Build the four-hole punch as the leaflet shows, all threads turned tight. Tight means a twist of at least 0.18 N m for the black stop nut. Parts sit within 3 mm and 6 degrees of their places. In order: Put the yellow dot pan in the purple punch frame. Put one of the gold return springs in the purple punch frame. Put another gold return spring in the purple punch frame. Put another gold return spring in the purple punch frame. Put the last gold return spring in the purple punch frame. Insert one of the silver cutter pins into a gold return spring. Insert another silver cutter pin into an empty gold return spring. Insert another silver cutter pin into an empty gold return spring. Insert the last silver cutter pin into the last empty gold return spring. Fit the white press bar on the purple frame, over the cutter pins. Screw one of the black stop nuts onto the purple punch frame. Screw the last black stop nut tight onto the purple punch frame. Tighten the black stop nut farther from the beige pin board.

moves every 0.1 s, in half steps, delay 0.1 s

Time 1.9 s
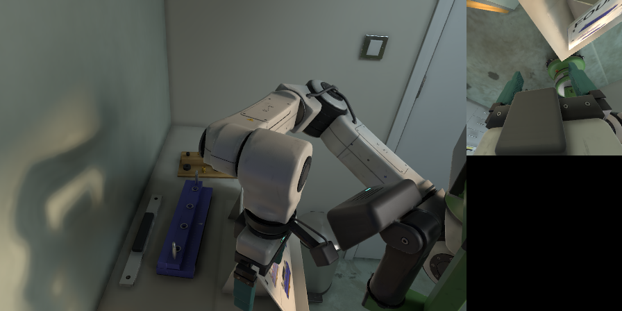C535 R517621334500600500551500586094e548580408

hold
R500496500
R500488500e500488500
R500476500e500476500
R500466500e500466500
R500458500e500460500
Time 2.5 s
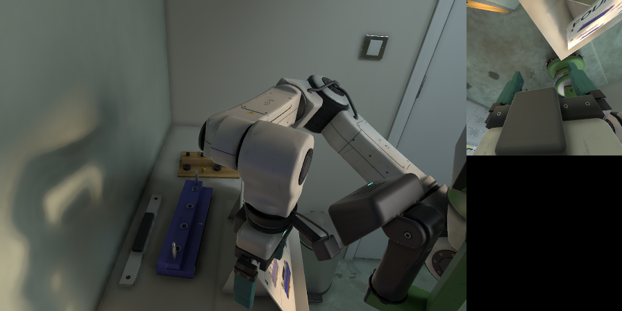C535 R517617334500600500551500586094e548576408

R501448498e501454498
R501450498e501456498
R500460500e500460500
R502458501e500460500
R502460501e500460500
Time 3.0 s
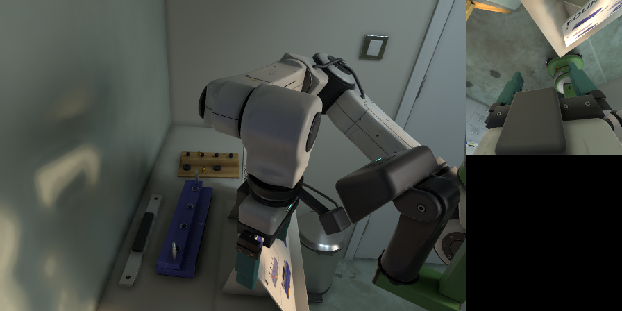C535 R517606333500600500551500586094e548566408

R500458500e500460500
R500460500e500460500
R500462500e500460500
R500460500e500460500
R500460500e500460500
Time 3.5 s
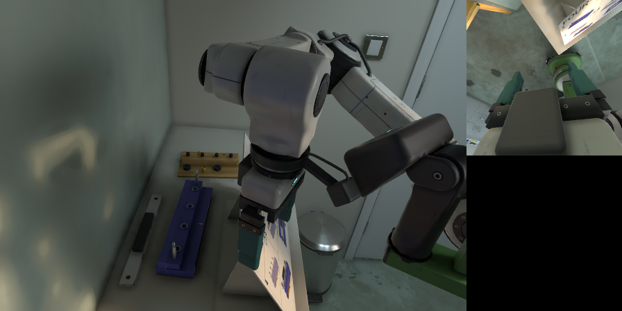C535 R517595334500600500551500586094e548556408

R501460498e500460500
R500460500e500460500
R500458500e500460500
R500460500e500460500
R501462498e499462502
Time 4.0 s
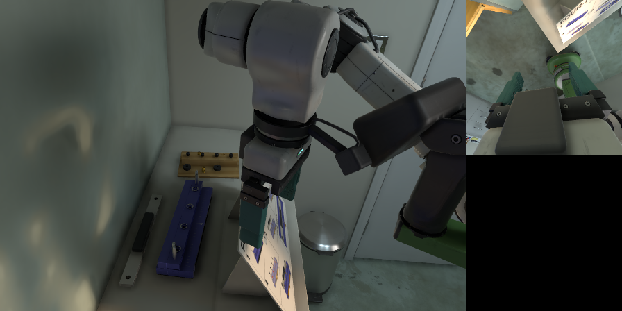C535 R517584334500600500551500586094e548545408

R502458501e500460500
R502458501e500460500
R500460500e500460500
R500468500e499462502
R500476500e499470502
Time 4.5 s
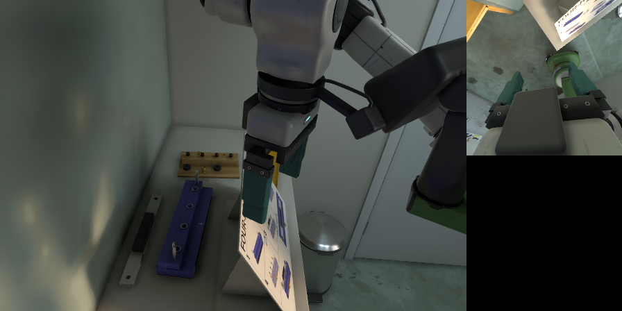C535 R517573334500600500551500586094e548532408

Re499484502
hold
hold
hold
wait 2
B502497500
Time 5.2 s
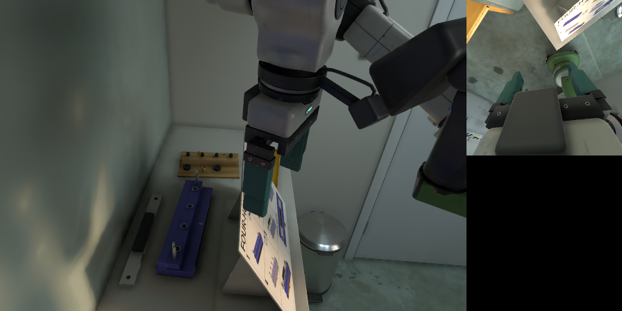C535 R517572334500600500551500586094e548530408

B506491500
B512483500
B518475500
B523468501
B527462501
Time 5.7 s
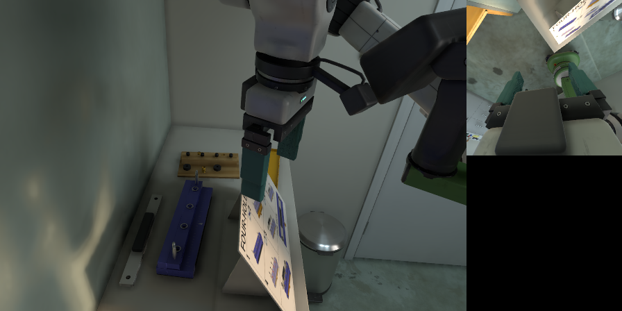C535 R516571342500600500551500586094e547530417

B530457500
B533453500
B536451501
B537449501
B536449500
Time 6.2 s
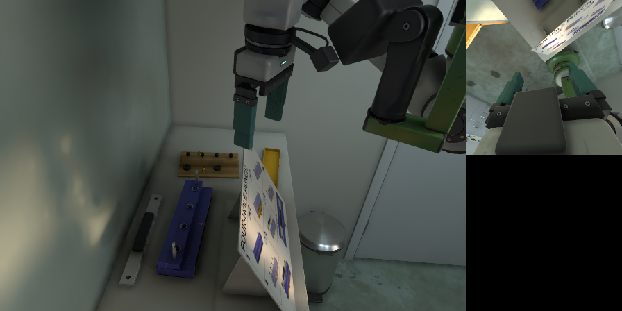C535 R513571375500600500551500586094e543530453

B535450500
R501498498 B533453500
B531457500
B527462500
B522468501
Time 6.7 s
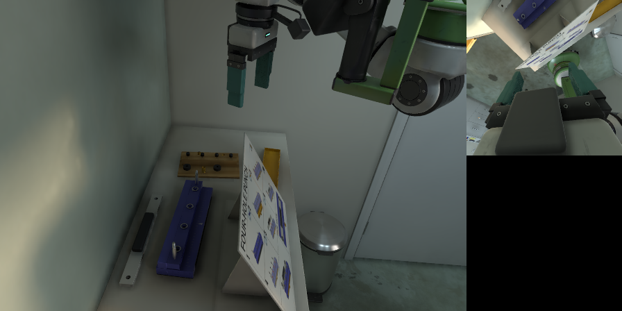C535 R511571404500600500551500586094e541530478

B518476501
B513483500
B506491500
hold
hold
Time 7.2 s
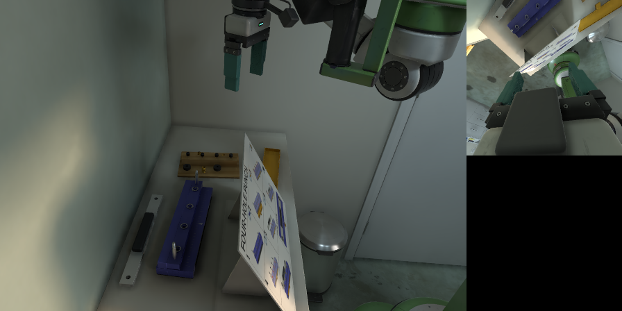C535 R510571419500600500551500586094e540530493

hold
hold
hold
R491528508500510500478
R480558517500524500500
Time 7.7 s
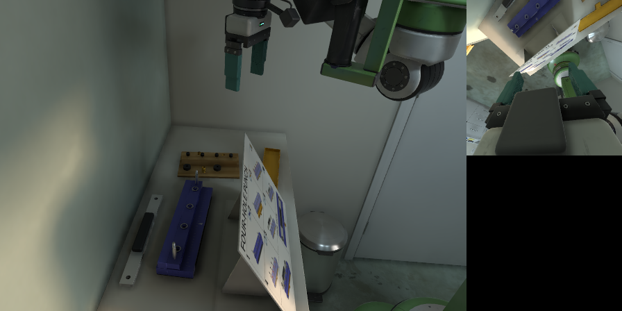C535 R510571418500600500551500586094e540530493

R468586526500534500500
R463602529500540500500
R460612533500544500500
R459614534499544502500
R459612534499544502500
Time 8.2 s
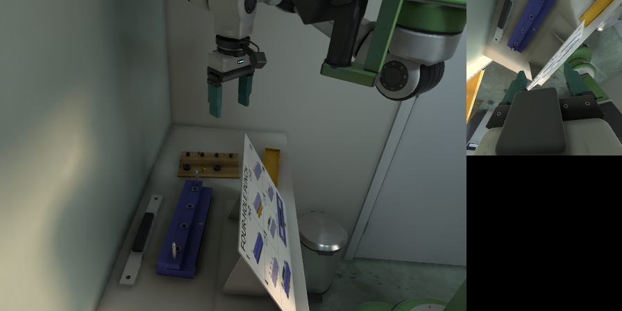C535 R502594425501600500575499566073e540541497

R459612534500544500500
R460612533502544501500
R460612533502544501500
R460610533499544502500
R457610533499544502500
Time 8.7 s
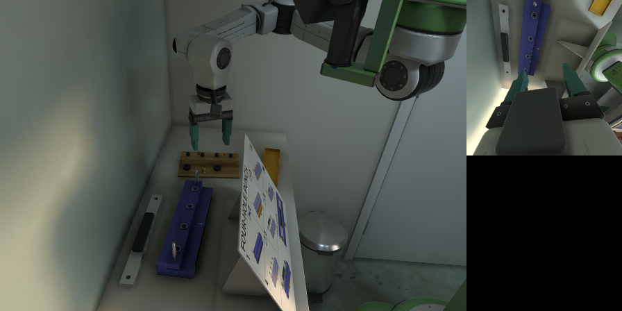C535 R491625434501600500595499531072e538556500

R460610533500544500500
R463604529502540501500
R472580524502532501500
R481554516499522502500
R490526507499512502500
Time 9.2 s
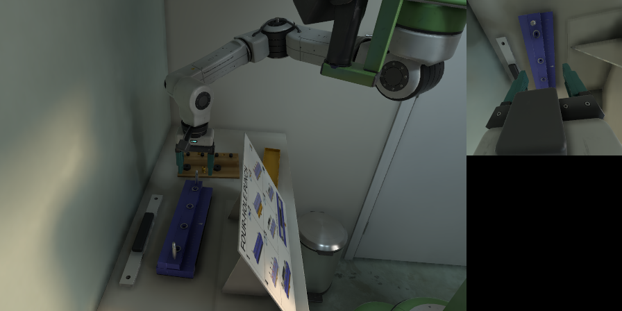C535 R481652442501600500600499494072e536572499

hold
R500498500
hold
hold
hold
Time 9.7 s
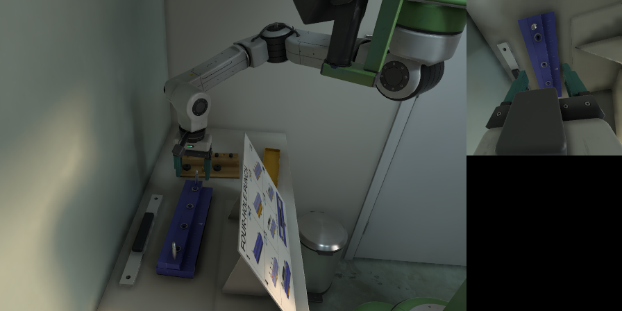C535 R480656443500600500599500488072e536575498

hold
R501496498
hold
R500498500
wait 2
R494516478
R488534456
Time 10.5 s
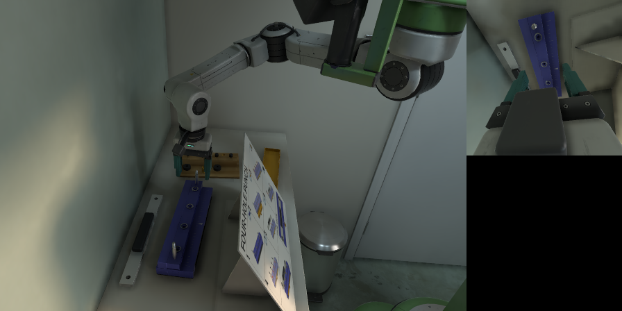C535 R480656443500600500599500489072e536574499

R482552434
R478560423
R480566417
R481562423
R484546438
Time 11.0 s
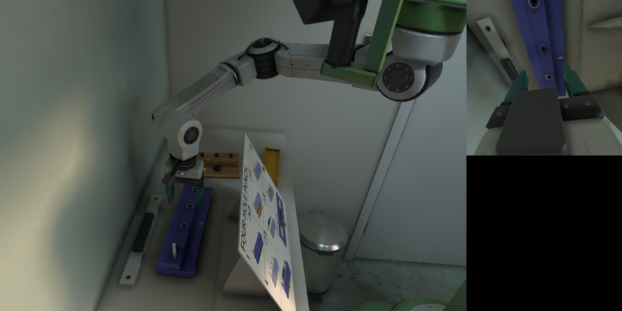C535 R475669426500600500599500489072e526584485

R489530459500498500500
R494516481
hold
hold
R500498500
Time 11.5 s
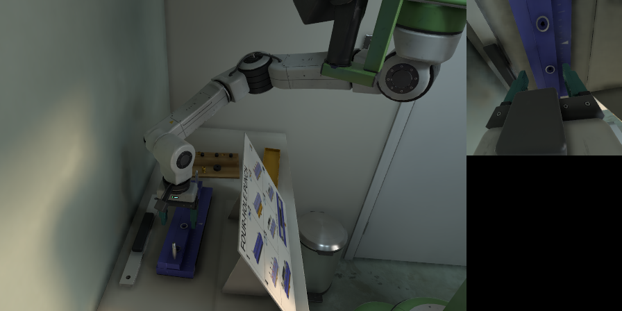C535 R472677416501600500599499489072e521589475

R500500500
R500506500
R502516501
R503524500
R501528498
R500526500
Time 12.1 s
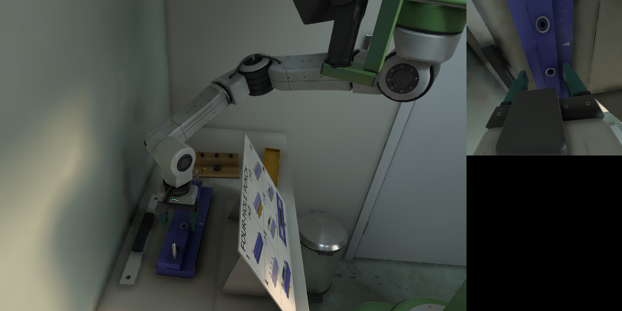C535 R472680416501600500599499489072e521591475

R500522500
R500512500
hold
hold
R500500500502500501460
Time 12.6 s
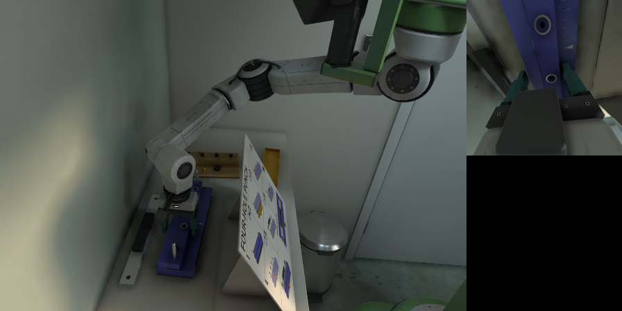C535 R472685416501600500599499489072e522593474

R500500500502500501460
R501498498500500500460
R502498501500500500460
R502500501500500500460
R500500500500500500490
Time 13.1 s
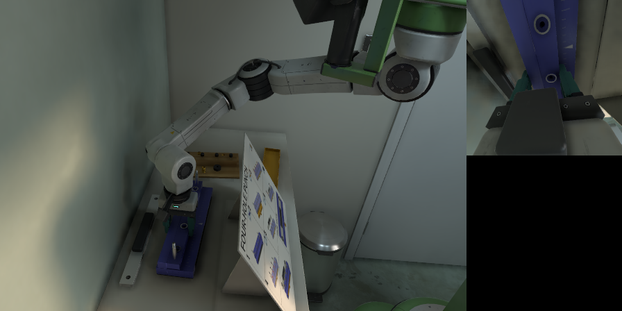C535 R472685416500600500599500489056e522593473

R500500500500500500490
R500500500500500500490
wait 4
R490500483
R481500468
R472500454
R470500447
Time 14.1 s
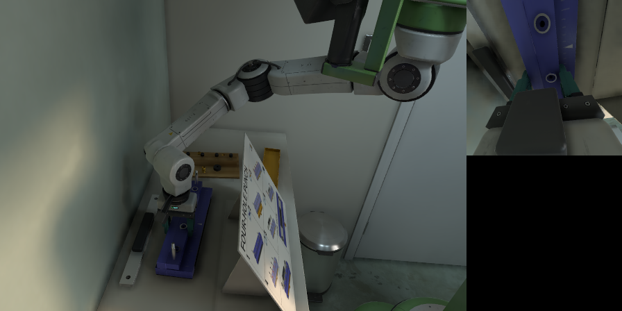C535 R472685415502600503599499489057e521593472

R472498454
hold
R485494474
hold
R492494481
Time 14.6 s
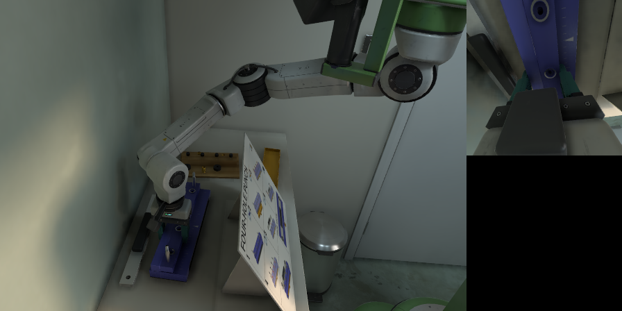C535 R469686410501600503599500487056e518594466

R499494492494498501500
R504494501494500501516
R506494502
hold
hold
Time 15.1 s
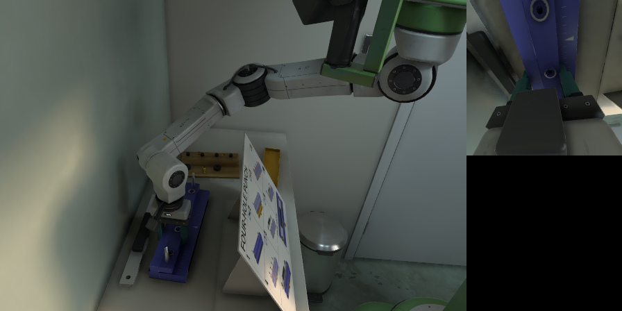C535 R468686410500600501599500487057e518594466

hold
hold
hold
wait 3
R499500502
hold
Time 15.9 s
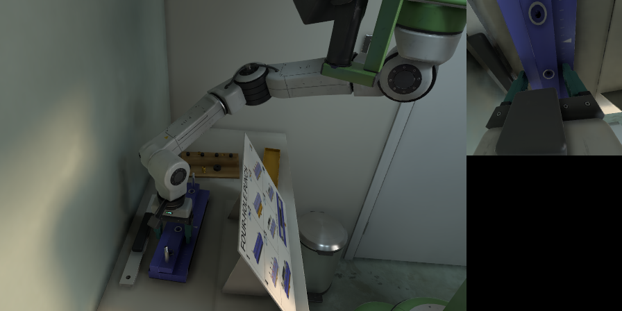C535 R469685410500600500599500487072e519594468

hold
hold
R500468500
R500438500
R500414503
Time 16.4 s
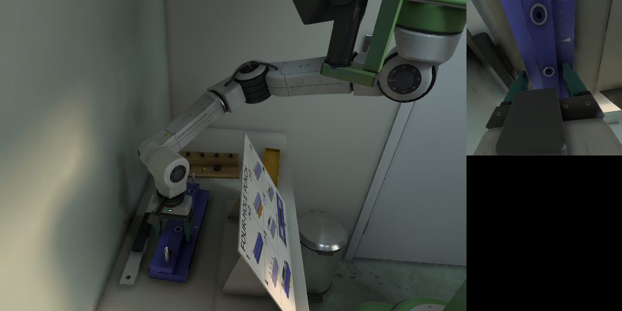C535 R469679411500600500599500487072e519590470

R502408507500498500500
R507412530500494500500e510454540
R511428558503490500473
R517454590503486500500
R520478613503482500500
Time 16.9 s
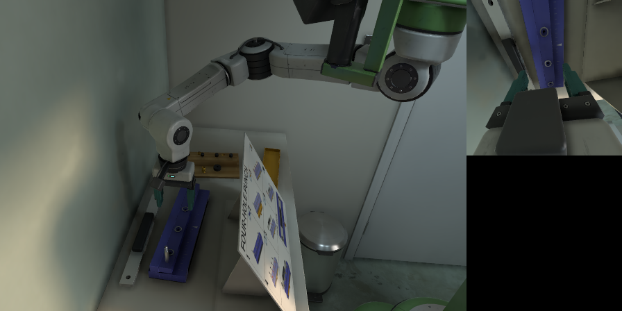C535 R471660419499600501600501492072e521580478

R523494625504480498500
R522498624504480498500
R523496622503480500500
R521496624504478501500
R521498624504478501500
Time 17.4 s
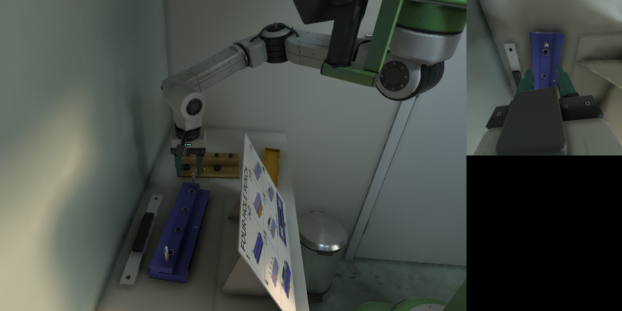C535 R476658452499600503599500511045e536575498

R523498622504480501500
R527496623504478501500
R534498621504472501500
R548506612507462500500
R564510604510454503500e592496544
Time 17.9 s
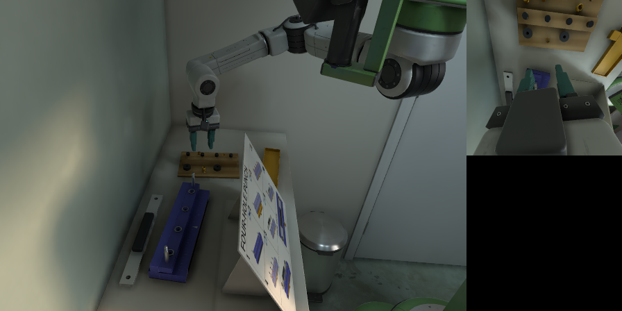C535 R484658485497600507594500533045e554571512

R580514586511444506500e603494543
R597520568510434507500
R607524544510428510500
R612526524510428513500
R611528506509428512500
